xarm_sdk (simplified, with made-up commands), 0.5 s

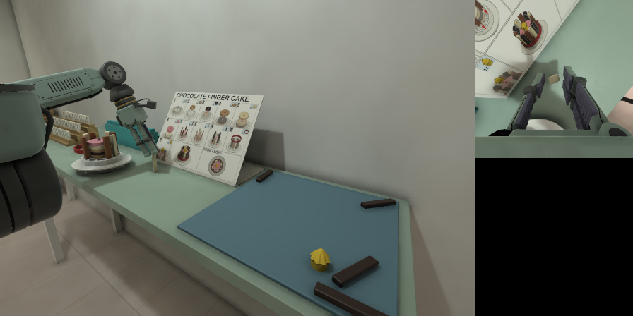R 694 196 88, 16 -36 -92, -92 -39 -1, 34. Base. Camera 129 -324 295, 89 33 -32, 35 -94 2
arm.set_servo_cartesian([694.3, 196.0, 88.0, -179.5, -22.9, -67.5])
arm.set_gripper_position(238)
base.move(0.0, 0.0, 0.0)

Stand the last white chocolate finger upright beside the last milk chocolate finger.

arm.set_servo_cartesian([696.9, 189.5, 92.0, -180.2, -0.1, -114.1])
